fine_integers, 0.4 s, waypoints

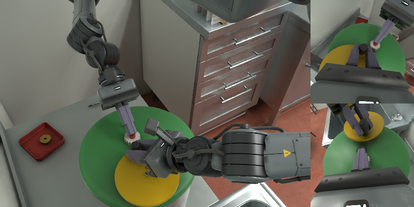R 367 85 293, 19 82 -54, 97 -23 0, 0. L 399 154 310, 23 -77 -59, -96 -28 0, 23. Base. Camera 619 501 920, -42 -53 -74, -78 62 0
36707,8482,29270,-18246,-14541,-10003,0,39860,15426,31002,19258,-14384,9747,2293,0,0,0

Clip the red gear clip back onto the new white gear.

36443,8377,29176,-18205,-14499,-10001,1517,39667,15357,31010,19256,-14395,9746,0,-1,18,-1
